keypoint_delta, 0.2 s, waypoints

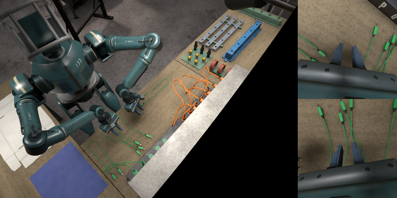R -274 1038 392, 35 91 -20, -50 0 -87, 23. L -146 1033 515, 36 92 -14, -38 0 -93, 23. Base. Camera 1134, -8 86 50, 100 9 0

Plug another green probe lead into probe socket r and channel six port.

R532528489515493496517493495 L511524490517491490517491490 B500500500
